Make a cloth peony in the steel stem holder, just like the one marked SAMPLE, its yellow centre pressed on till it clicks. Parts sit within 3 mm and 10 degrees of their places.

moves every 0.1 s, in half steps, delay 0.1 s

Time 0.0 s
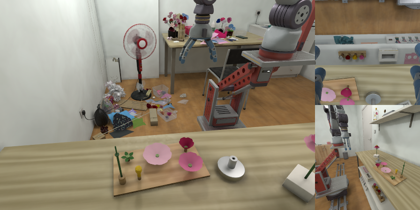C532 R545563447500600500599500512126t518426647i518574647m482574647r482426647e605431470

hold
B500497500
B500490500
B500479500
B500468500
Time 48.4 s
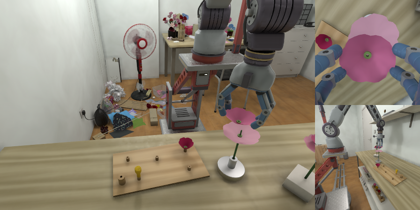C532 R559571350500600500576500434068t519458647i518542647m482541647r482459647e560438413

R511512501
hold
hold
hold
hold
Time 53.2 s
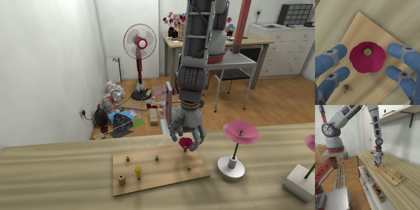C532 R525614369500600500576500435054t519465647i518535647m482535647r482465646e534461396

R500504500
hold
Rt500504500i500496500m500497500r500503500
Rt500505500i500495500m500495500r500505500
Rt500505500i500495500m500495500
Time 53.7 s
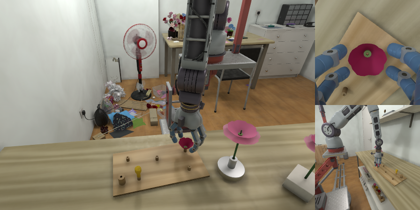C532 R526615369500600500576500435053t519466647i518534647m482535647r482465647e534462395

Rt500506500i500495500m500495500r500505500
Rt500506500i500495500m500495500r500505500
Rt500506500i500495500m500495500r500505500
Rt500506500i500495500m500495500r500505500
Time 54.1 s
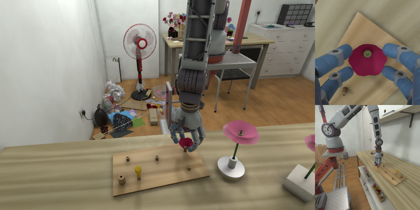C532 R526615369500600500576500435039t519473647i518528647m482529647r482471647e534462395

Rt500500499i500499500m500500499r500505500
Rt500503499i500495499m500496499r500503499
Rm500495499
Rt500504499
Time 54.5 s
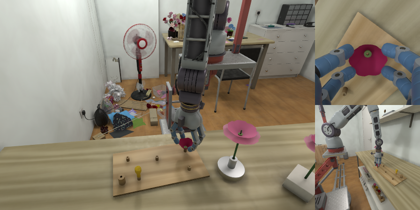C532 R526615369500600500576500435037t519474647i518527647m482528647r482474647e534462395

hold
Rm500496499
hold
hold
R500488500
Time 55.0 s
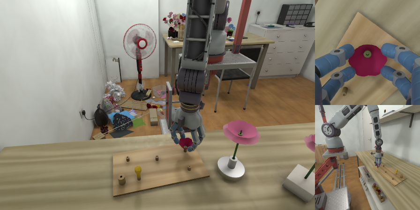C532 R526615369500600500576500435036t519475647i518527647m482527647r482473646e534462395

R500474500
R504452497
R513434493
R528416485
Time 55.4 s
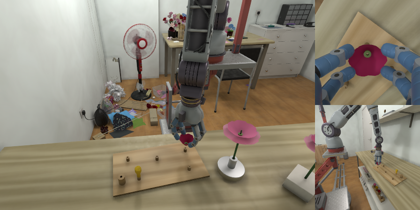C532 R526608369500600500576500434036t519475647i518527647m482527647r482473646e535458398

R543408477
R553406471
R556408470
R557408469
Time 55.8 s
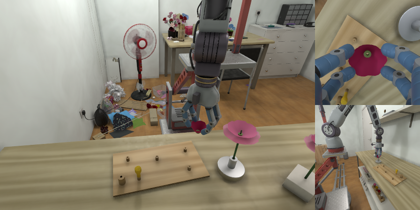C532 R535589364500600500576500435036t519475647i518527647m482527647r482473646e545445408

R557410468
R567426462
R578446457
R577472459
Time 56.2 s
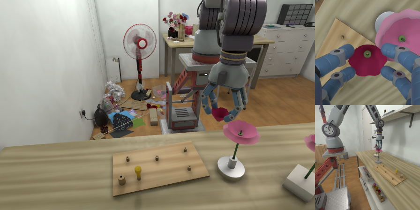C532 R551571355499600500576500434036t519475647i518527647m482527647r482473646e557436416

R566492464
R544510476
R524516488
R509512496
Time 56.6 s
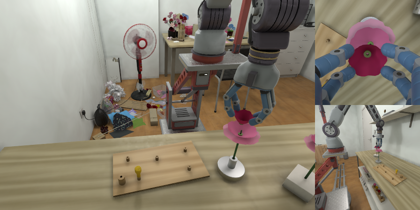C532 R561570350499600500575500434036t519475647i518527647m482527647r482473646e562437414

hold
hold
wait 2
R500510500495500497500
R500518500491500495500
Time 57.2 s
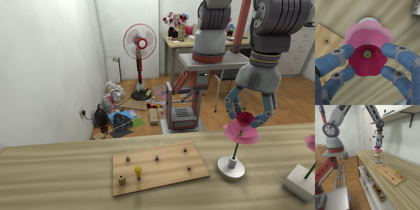C532 R562572350500600500576500434036t519475647i518527647m482527647r482473646e562438413

R497520501
R500516500
R500516500
R500516500
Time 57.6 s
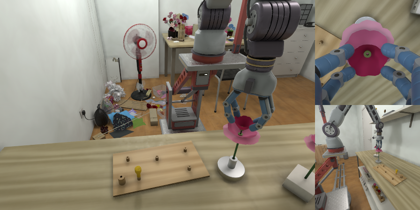C532 R561575350502600496575496435036t519475647i518527647m482527647r482473646e561439411

R500518500
R500518500t500502500i500497499m500497500r500502500
R500512500t500501500i500499500m500499500r500501500
Rt500499500i500501500m500501500r500499500
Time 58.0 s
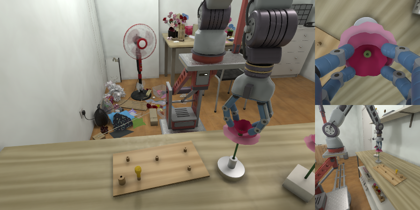C532 R561579350502600496575496435036t519474647i518527647m482528647r482473647e561441409

hold
Rt500499500i500501500m500501500r500499500
Rt500499500i500501500m500501500r500499500
Rt500497500i500503500m500503500r500497500
Rt500494500i500505500m500505500r500495500
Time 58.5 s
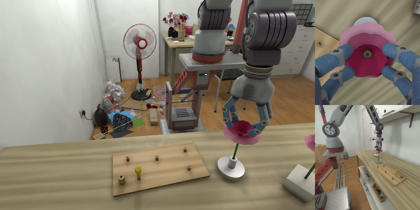C532 R561579350502600496575496435039t519473647i518528647m482529647r482472647e561441409

Ri500504500m500503500r500496500
Rt500498500i500502500m500501500r500498500
hold
hold
R500484500
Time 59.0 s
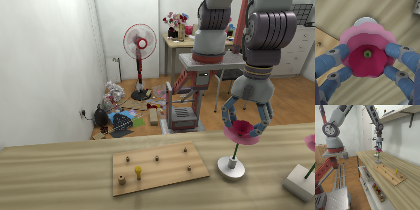C532 R561579350502600496576496435048t519468647i518532647m482532647r482468647e561441409

R496466500
R471454496
R440458489t500503500i500497500m500498500r500502500
R415482486t500506500i500494500m500495500r500505500
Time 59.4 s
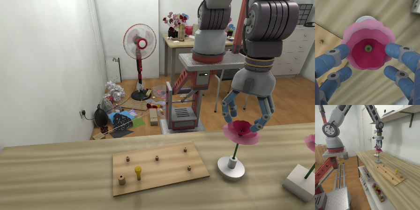C532 R557572349502600496576496435048t519468647i518532647m482532647r482468647e558438414

R404510485m500495500
R400534484502500501500t500502500i500498500m500498500r500501500
R404544486t500506498i500492497m500492498r500507498
R406550485502500501500t500501500i500499500m500498500r500502500
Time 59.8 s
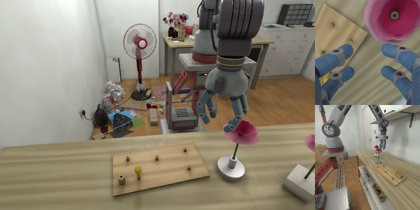C532 R538575346502600497576496435037t519474647i518527647m482528647r482472646e547443409

R406550485t500499500
R406550485501500503500
R408550486501500503500i500501500
R408550486
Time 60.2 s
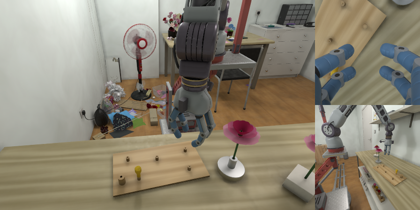C532 R518586343502600498576497435036t519474647i518526647m482526647r482474646e535453402

R406550485501500503500
R406550485
R409552485
R408550486502500501500
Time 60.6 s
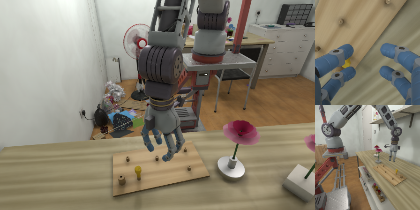C532 R498596340501600499576499435036t519474647i518526647m482526647r482474646e523466398

R413548486
R431538489
R452526493
R475512496
